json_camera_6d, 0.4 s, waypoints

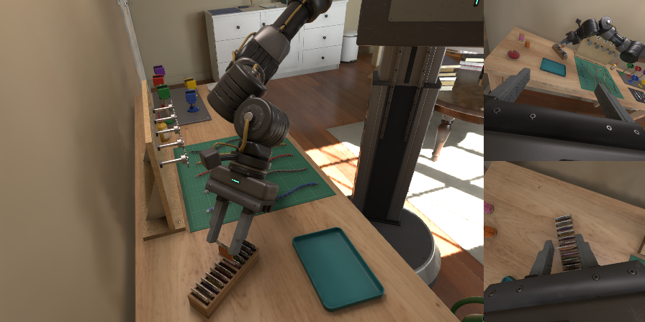R -30 136 516, -31 95 6, -80 -29 52, 37. L 523 -60 451, -94 33 10, -17 -70 70, 110. Camera 498, -7 -83 -56
{"right": {"position": [-0.030, 0.136, 0.516], "rotation": [-0.516, -0.112, -0.849, -0.800, -0.292, 0.524], "gripper": 0.037}, "left": {"position": [0.523, -0.060, 0.451], "rotation": [-0.301, -0.638, -0.709, -0.169, -0.696, 0.698], "gripper": 0.110}}

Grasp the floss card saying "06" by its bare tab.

{"right": {"position": [-0.024, 0.129, 0.512], "rotation": [-0.513, -0.099, -0.853, -0.805, -0.290, 0.518], "gripper": 0.035}, "left": {"position": [0.523, -0.060, 0.451], "rotation": [-0.301, -0.638, -0.709, -0.169, -0.696, 0.698], "gripper": 0.110}}
